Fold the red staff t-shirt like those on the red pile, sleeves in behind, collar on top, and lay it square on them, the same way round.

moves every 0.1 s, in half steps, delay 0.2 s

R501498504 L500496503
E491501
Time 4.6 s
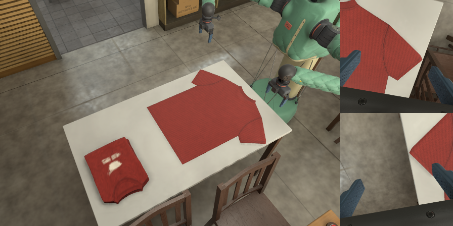C554 R559791633500600500546500411110e583751757 L649795492500600500546500411110e773758473

R501498501 E469504
E436508
E403511
E377514
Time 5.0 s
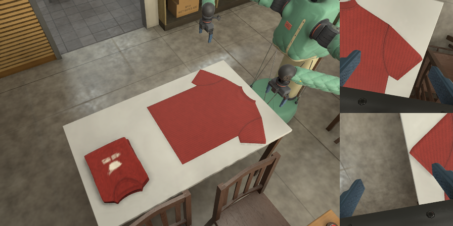C554 R559791633500600500546500411110e583751756 L649795492500600500546500411110e773758473

L502496504 E362516
E359517
E370516
E393513
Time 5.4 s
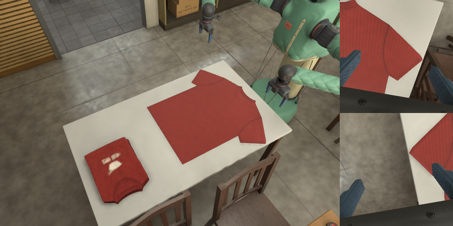C554 R559791633500600500546500411110e583751756 L649795492500600500546500411110e773758473

E427509
hold
hold
hold
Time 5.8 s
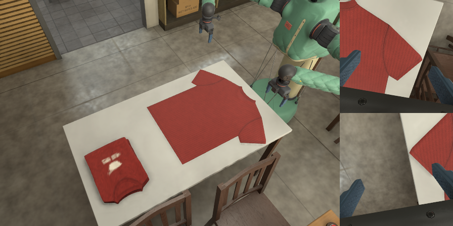C554 R559791633500600500546500411110e583751756 L649795492500600500546500411110e773758473

hold
hold
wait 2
B500498500
B502490500
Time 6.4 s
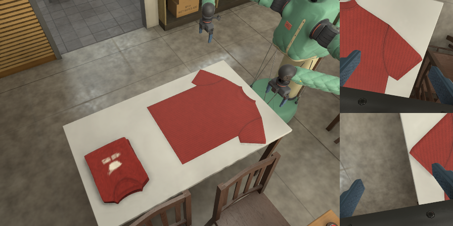C554 R559791633500600500546500411110e583751756 L649795492500600500546500411110e773758473

B504479500
B506469501
B508459501
B509451501
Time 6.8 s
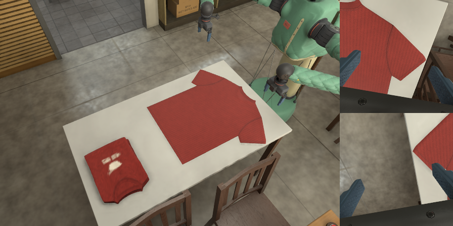C554 R554791639500600500546500411110e578752764 L644795498500600500546500411110e768757480

B510444501
B511439501
B512436500
B512434500
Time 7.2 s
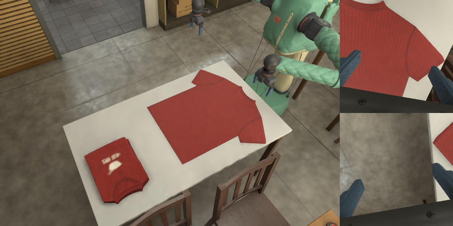C554 R541791655500600500546500411110e568752776 L632794514500600500546500411110e758757493

B512435500
B512437501
B511441501
B509449500
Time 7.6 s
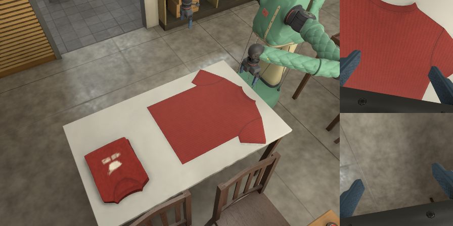C554 R522791679500600500547500412110e545751803 L613794539500600500547500411110e737758521

B508456500
B507465500
B505476500
B502487500
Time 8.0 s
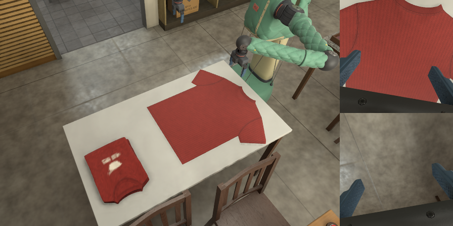C554 R510791695500600500547500412110e533751818 L601794555500600500547500412110e726758536

B501495501
B502497503
B504495506
R497500505 B506491509
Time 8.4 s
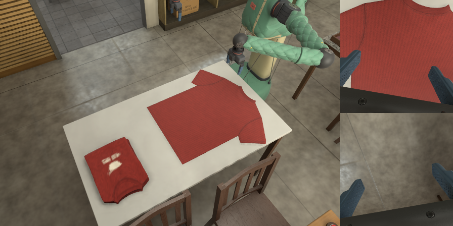C554 R508791697500600500547500412110e531751820 L599794557500600500547500412110e724758539

B508487513
B510485515
B512481518
B514478521
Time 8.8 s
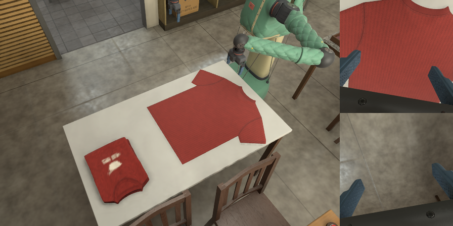C554 R504791693500600500550500413110e525752819 L600795556500600500549500413110e724758542

B516475524
B518472527
B521469530
B523466532
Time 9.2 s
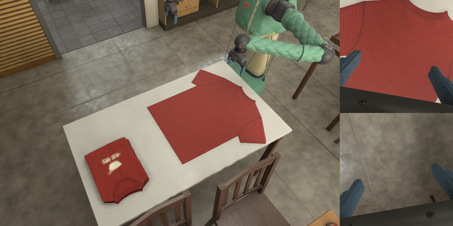C554 R497791686500600500555500417110e510751813 L602795555500600500555500417110e726758549

B524463535
B525461537
B528458540
B529457541
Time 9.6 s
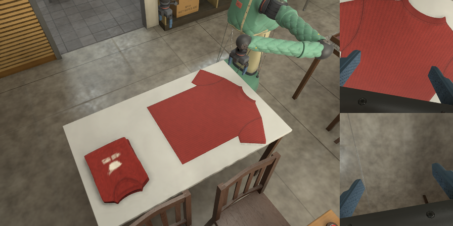C554 R485791672500600500565500424110e482751798 L605795554500600500564500424110e730758564

B531454544
B532452546
B533451547
B535448549
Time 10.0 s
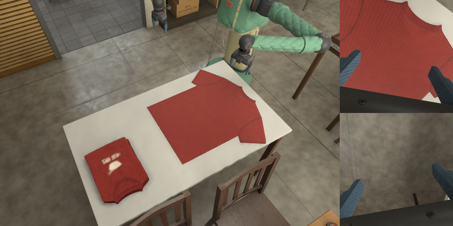C554 R476791657500600500573500431110e461751784 L608795554500600500573500431110e731758575

B536447551
B537445553
B538444554
B538444553
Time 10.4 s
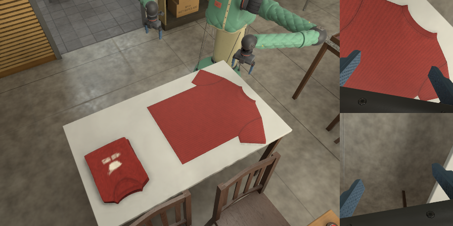C554 R466791636500600500582500443110e433751760 L612794554500600500582500443110e730758593

B540442556
B541442557
B541441557
B540441556
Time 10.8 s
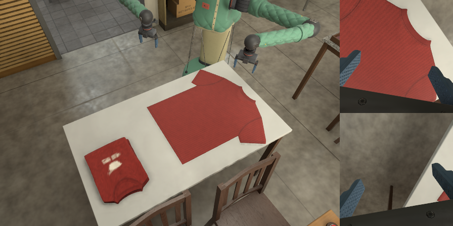C554 R459791611500600500590500457110e406751729 L616794554500600500590500457110e726758612

B541440558
B541441557
B541441557
B540442556
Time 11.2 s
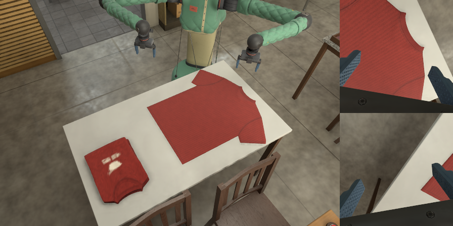C554 R455791585500600500596500474110e384751691 L620794555500600500596500473110e719758631

B540441556
B539443555
B539443555
B538444554
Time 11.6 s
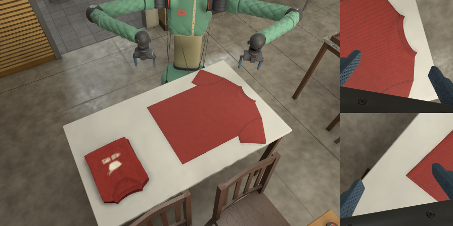C554 R456791558500600500599500490110e368751651 L624795557500600500599500490110e709758649

B537446552
B536447551
B535449549
B534450548
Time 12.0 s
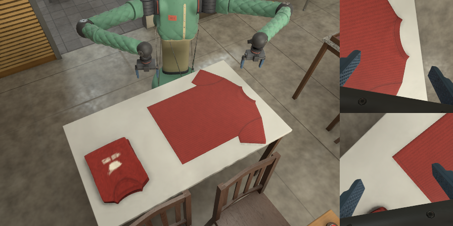C554 R462791534500600500600500506110e360751611 L627794559500600500600500506110e696758664

B532453545
B531454544
B529456542
B527459539
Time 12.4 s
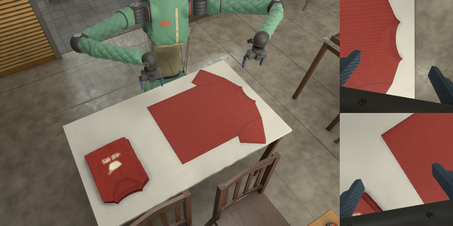C554 R470791513500600500598500520110e358751574 L630794562500600500598500520110e684758675

B526461538
B524463535
B522466532
B521469530
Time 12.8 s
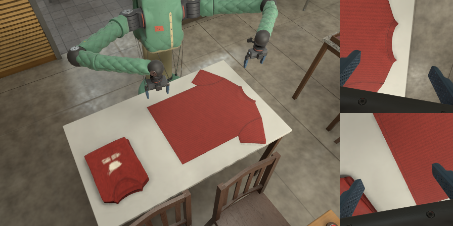C554 R480791496500600500595500533110e361751538 L632794564500600500595500533110e669758685

B518473526
B516475523
B514478521
B512481518
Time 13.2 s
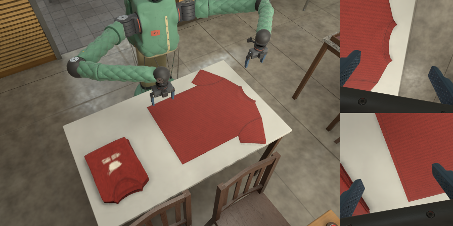C554 R487791485500600500592500540110e365751517 L634795566500600500592500540110e660758689

B510484515
B508488511
B505491508
B503494506
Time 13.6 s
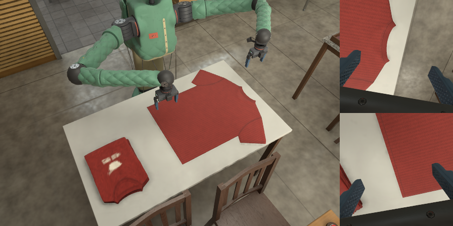C554 R491791480500600500590500544110e368751508 L634794567500600500590500544110e656758691

hold
hold
hold
hold
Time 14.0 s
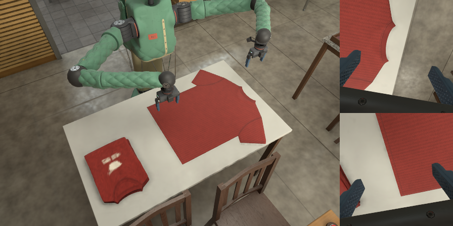C554 R493791478500600500589500545110e369751504 L634794568500600500589500545110e654758692

hold
hold
hold
hold
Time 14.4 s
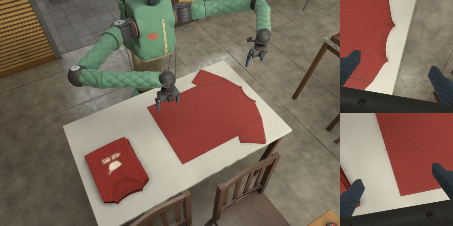C554 R493791478500600500589500545110e369751504 L634795568500600500589500545110e654758692

E501499
E517497
E545492
E578487
E602483
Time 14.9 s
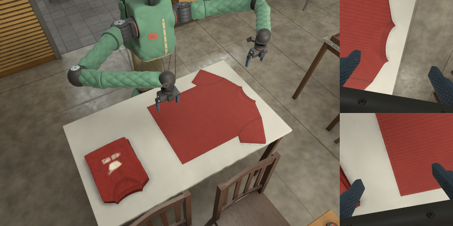C554 R493791478500600500589500545110e369751504 L634795568500600500589500545110e654758692

E608482
E592485
E560490
hold
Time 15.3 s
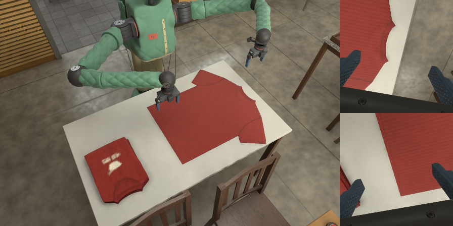C554 R493791478500600500589500545110e369751504 L634795568500600500589500545110e654758692

hold
hold
hold
hold
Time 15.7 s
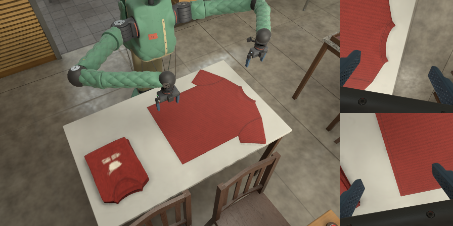C554 R493791478500600500589500545110e369751504 L634795568500600500589500545110e654758692

hold
R499500497500502500500 L498498493500502500500
R501502492500504500496 L498500482500504500496
R504504482500510500500 L496504467500510500500
R507508473500514500492 L498506451500514500492
R512512464500518500500 L498510432500518500500
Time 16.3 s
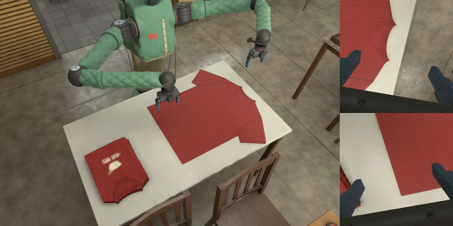C554 R493792477500600500590500543106e371752503 L634795565500600500590500543110e654757688

R515516456500524500494 L498514417501524498494
R518520451498528499500 L498518406499528497500e490492398
R520522448499530497495 L496520398498530499495
R517524449499530497500 L498520400498530499500
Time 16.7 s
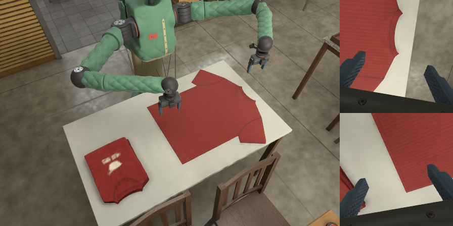C554 R496795470499600501595500531096e374753502 L635798552500600501595500531096e654757676

R517524449498532499494e549510487 L498522400498532499494
R518526451500532500500e551508487 L497524402498532499500
R518526453500532500494 L498526406498532499494
R517530457498532499500 L498526413499532497500e469512399
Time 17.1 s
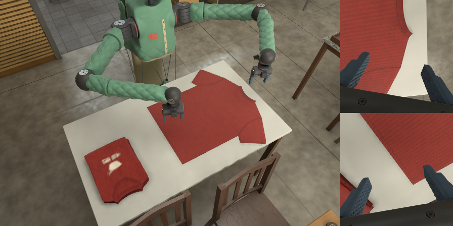C554 R501801458500600500600500509085e381755500 L635803530500600501600500509085e650757656

R514530458498532499495 L498528413499532497495e464512399
R513532462498532499500 L498528417498532499500e462520399
R513534462498532499494 L499530422498532499494e460524404
R514532465498532499500 L498530425498532499500e457522408
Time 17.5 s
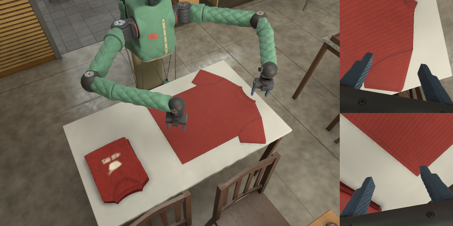C554 R505807448500600501599500484074e388756498 L635810509500600501599500484074e645758636

R513534467498532499494 L498532425498532499494e453526408
R512536470500532500500 L498532430498532499500e450526409
R510538472500532500495 L499534434499532497495
R511538474498530499500 L500534439499532497500
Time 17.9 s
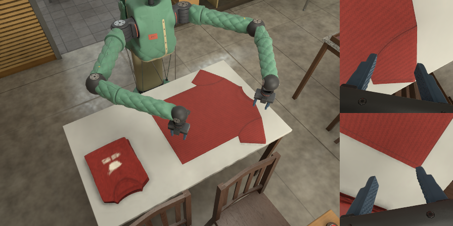C554 R508817439500600500591500458062e395761497 L634818490499600501591501459062e635762616

R510538476498532499497 L498536442498532499497
R510540478498532499500 L500538445498532499500
R508540482498532499500 L500540449498532499500
R508542484500532500500 L499538451498532499500
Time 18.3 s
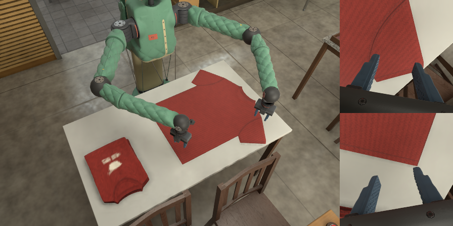C554 R511825433500600500580500440054e399764496 L634826478500600501580501440054e628766606

R505544485500532500500 L498540455499532497500
R504542487498528499500 L498538461499530497500
R505534491498524499500 L498534470498526499500
R506526496500520500500 L499526478498520499500
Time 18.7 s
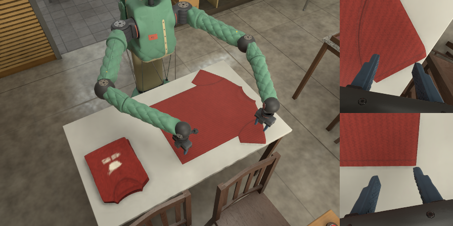C554 R512836429500600500561501421054e404770496 L634836465500600500561500421054e617773591

R503522497500516500500 L501520485500516500500e439522448
R501514498498512499500e528514499 L500512494500510500500
R500506500e525508496 L499502496499506497500
R501494503500502500500
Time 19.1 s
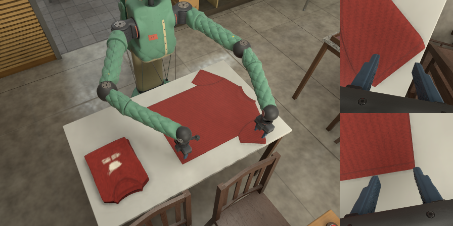C554 R513843427500600500549500413054e406773495 L634843460500600501549501413054e611775586

R499502504 L499502504
L501498504500500500500
hold
hold
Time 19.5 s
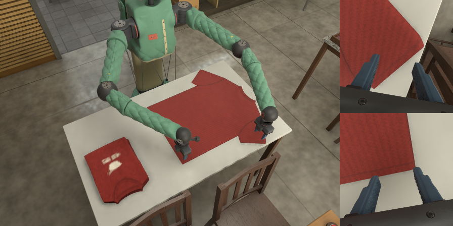C554 R513843427500600500548500412054e406772495 L634843460501600500548500412054e610775586

L499496504
R499492504
R500492506
hold
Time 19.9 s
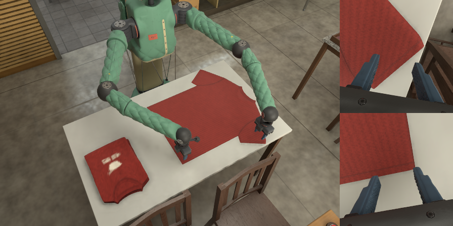C554 R513843427500600500548500412054e406772495 L634843460500600500548500412054e610775586

hold
R499496502
R499500502 L499502504
R499506502 L500508506
R499518502 L500518506
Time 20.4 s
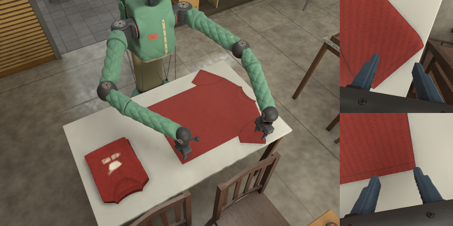C554 R513843427500600500548500412054e406772495 L634843460500600500548500412054e610775585

R499530502 L501528504
R499540502 L500538506
R500544500 L500544506
R502538501 L500538506
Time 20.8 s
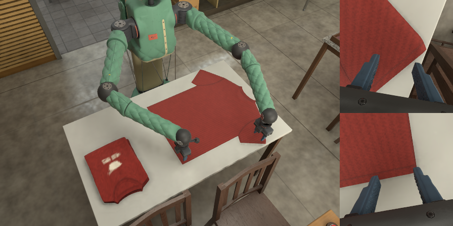C554 R513848427500600500548500412054e406774495 L634849460501600500548500412054e610777585

R501532503 L500532506
R499522504 L500522506
R499512502 L500512506
L501514504
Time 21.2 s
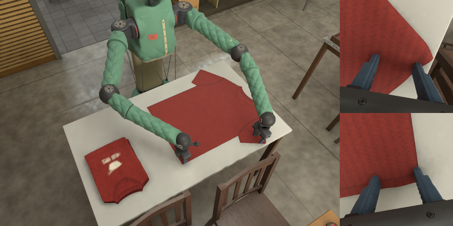C554 R513856427500600500548500412054e407778495 L634856460500600500548500412054e610782585

R501514503
hold
hold
R499508502 L499508504
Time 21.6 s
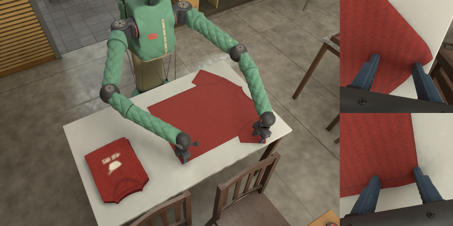C554 R513856427500600500548500412054e409779495 L634856461500600500548500412054e608783584

R499502502498500499493 L499502504500500500493
R499500504 L498502506
R497500508498500499490 L497502509500500500490
R497500509501500498493 L496502513500500500493
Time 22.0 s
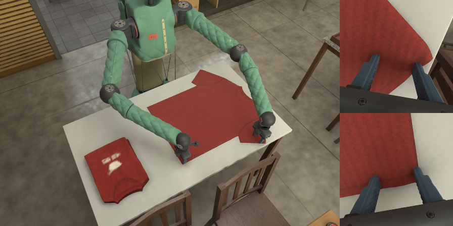C554 R513856427500600500548500412054e408779495 L635856460500600500548500412047e609783584

R496500511501500498490 L496502513500500500490
R496500511 L496502511
R497502509498500499493 L496502511502500501493
R495502509 L494502511
